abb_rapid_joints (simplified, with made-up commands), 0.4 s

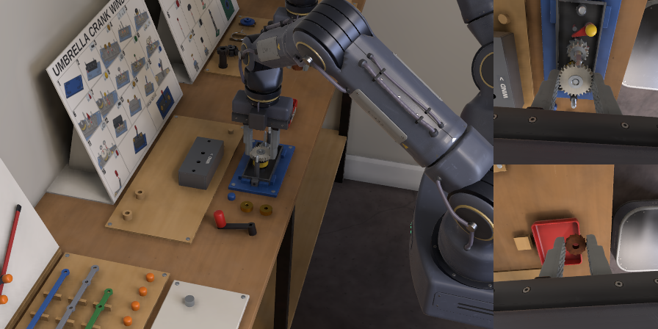R joints 18 32 5 89 -27 56 -91, 494 -353 110, 0 0 -100, -100 -3 0, 26. L joints -25 64 12 74 -33 58 -35, 499 -80 57, 0 0 -100, -100 -3 0, 40. Torso joints 464. Base. Camera 147 1218 1010, 23 -77 -59, -96 -29 1
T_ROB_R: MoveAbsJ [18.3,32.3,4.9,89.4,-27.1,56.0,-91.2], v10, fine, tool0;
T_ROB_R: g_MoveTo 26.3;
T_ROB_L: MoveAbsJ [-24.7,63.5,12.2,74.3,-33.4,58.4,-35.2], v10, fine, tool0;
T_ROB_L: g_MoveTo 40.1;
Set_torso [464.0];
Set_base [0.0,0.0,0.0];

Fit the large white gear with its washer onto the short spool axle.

T_ROB_R: g_MoveTo 16.7;
T_ROB_L: MoveAbsJ [-24.7,64.2,12.0,74.1,-33.5,57.8,-35.1], v20, fine, tool0;
T_ROB_L: g_MoveTo 31.1;
Set_base [0.1,-0.1,0.0];
